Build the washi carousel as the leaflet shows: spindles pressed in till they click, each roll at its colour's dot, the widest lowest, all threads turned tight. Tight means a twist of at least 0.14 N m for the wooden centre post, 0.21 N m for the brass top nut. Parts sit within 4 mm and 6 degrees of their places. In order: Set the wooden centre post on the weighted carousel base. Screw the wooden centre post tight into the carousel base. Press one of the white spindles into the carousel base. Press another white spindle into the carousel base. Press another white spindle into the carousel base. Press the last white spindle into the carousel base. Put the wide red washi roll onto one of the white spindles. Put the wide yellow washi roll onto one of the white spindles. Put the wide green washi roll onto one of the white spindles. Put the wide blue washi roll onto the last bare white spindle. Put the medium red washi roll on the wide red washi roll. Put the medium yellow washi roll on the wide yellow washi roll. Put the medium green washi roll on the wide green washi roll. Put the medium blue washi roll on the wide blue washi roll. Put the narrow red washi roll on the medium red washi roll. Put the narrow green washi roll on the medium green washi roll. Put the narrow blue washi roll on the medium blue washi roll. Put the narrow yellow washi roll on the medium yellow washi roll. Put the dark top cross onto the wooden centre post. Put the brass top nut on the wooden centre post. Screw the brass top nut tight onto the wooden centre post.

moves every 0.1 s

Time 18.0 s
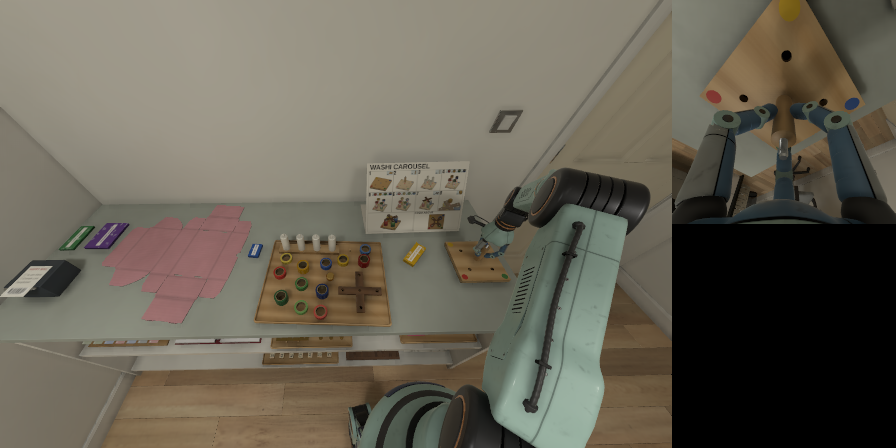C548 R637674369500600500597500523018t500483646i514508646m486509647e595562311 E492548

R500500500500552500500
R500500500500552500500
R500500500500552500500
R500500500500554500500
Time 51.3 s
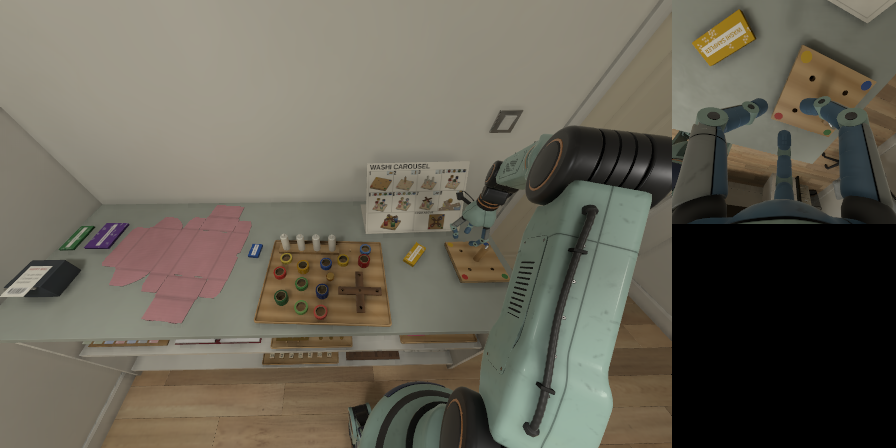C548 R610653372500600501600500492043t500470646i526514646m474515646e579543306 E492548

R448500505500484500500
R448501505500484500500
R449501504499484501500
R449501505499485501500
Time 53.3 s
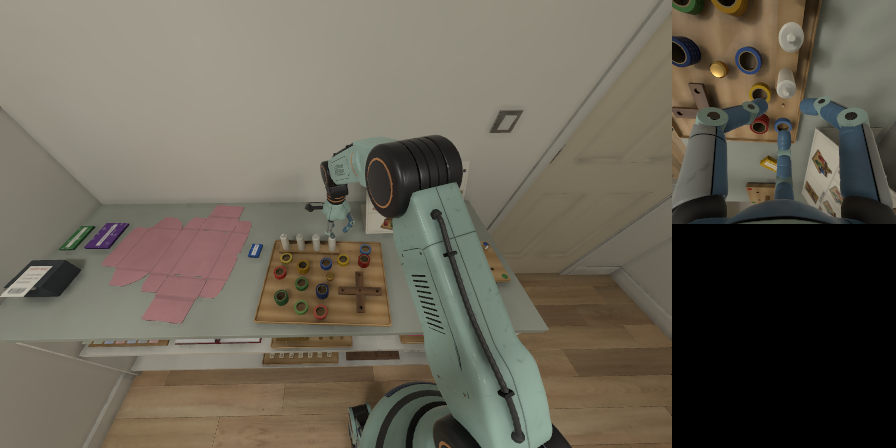C548 R498657382500600501544499590043t500470646i526514646m474515646e525549312 E492548

R484512501500495501500
R493509500
hold
hold
hold
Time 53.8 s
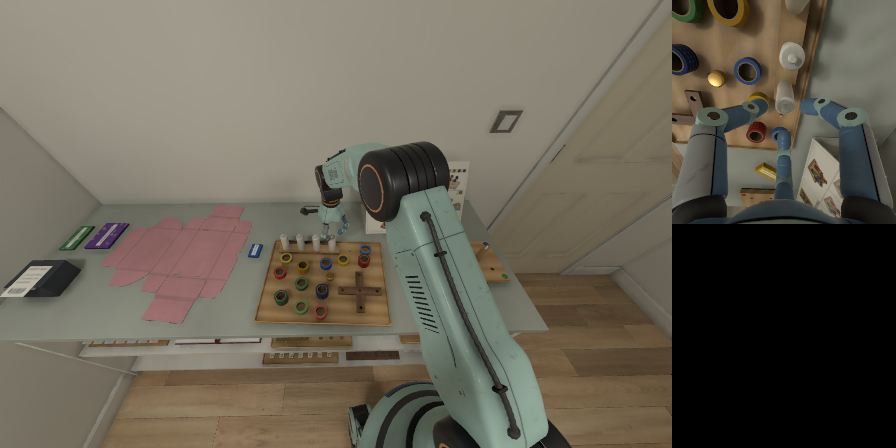C548 R495660382500600501542499591043t500470646i526514646m474515646e522552313 E492548

R500511501
R500522502
R500527502
R500525501
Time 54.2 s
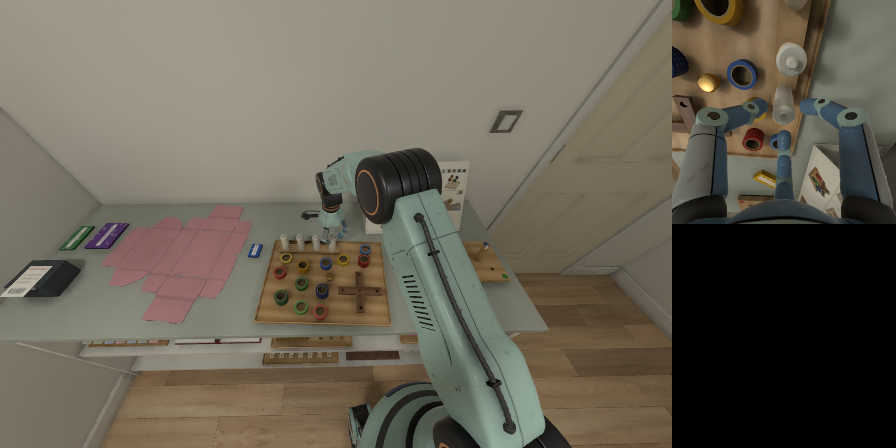C548 R495668383500600500542500591043t500470646i526514646m474515646e522556316 E492548

R501520500
R501513499
R500506500
R500502500
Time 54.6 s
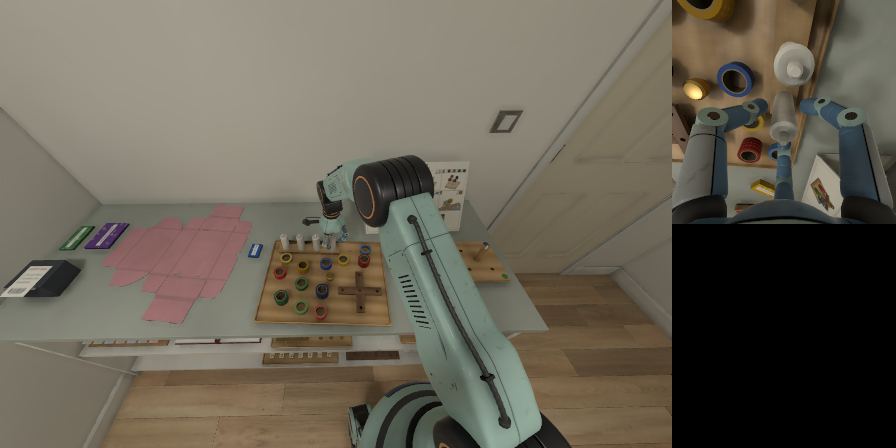C548 R495674383500600501542500591043t500470646i526514646m474515646e521560317 E492548

hold
hold
Rt500504500i496498500m504497500
hold
Rt500504500
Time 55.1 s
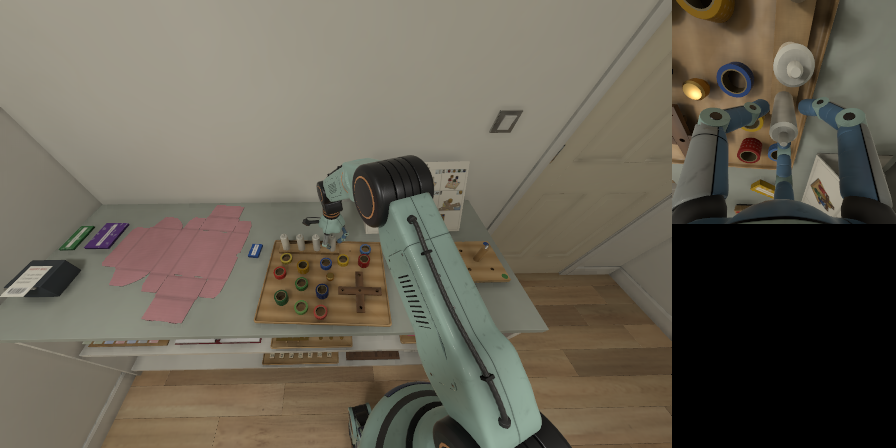C548 R495674383500600501542499591038t500473646i523513646m477513646e521560317 E492548

Rt500504500i496498500m504498500
Rt500504500m504498500
Rt500504500i497498500m504498500
Rt500504500i496498500m504498500
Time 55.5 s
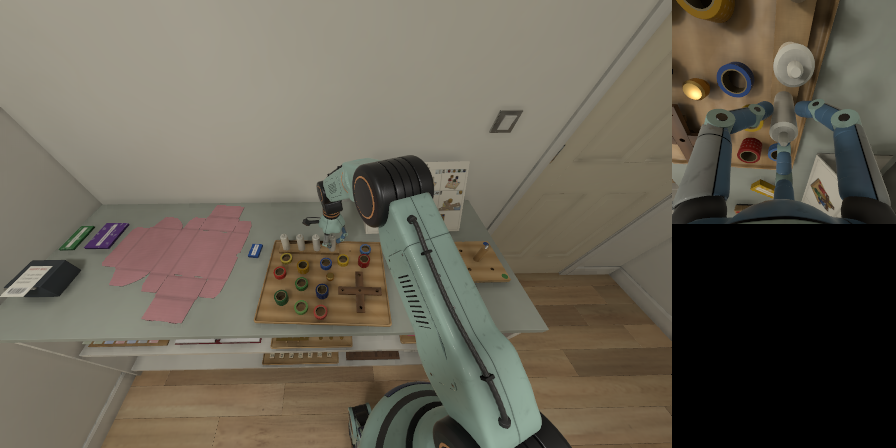C548 R495674383500600501542499591030t500477646i520511646m481511647e521560317 E492548

Rt500504500m504498500
Rt500499500i496498500m500499500
Rt500510495i488493494m513492493
Rt500520489i476486484m525485483
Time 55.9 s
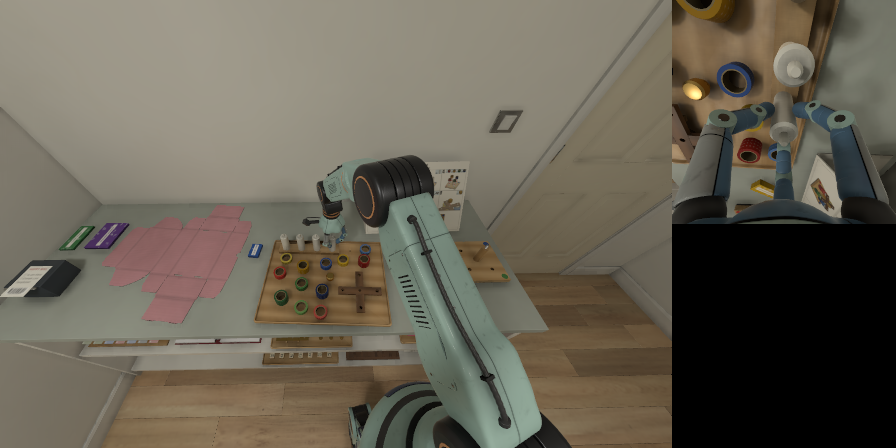C548 R495674383500600501542499591024t500480646i517510646m483510646e521560317 E492548

Rt500528484i468482475m534481474
Ri469482476
Ri470482477m532482476
hold
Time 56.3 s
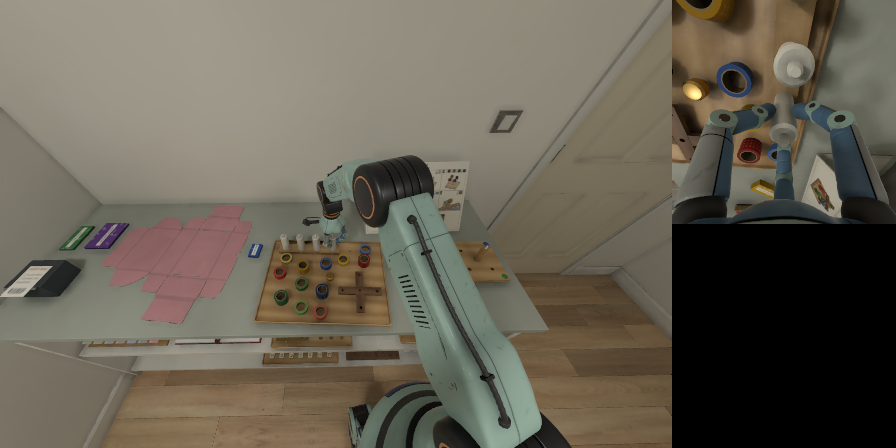C548 R495674383500600501542499591022t500481645i516509645m484510646e521560317 E492548

hold
R500489500
R502478500
R511469498
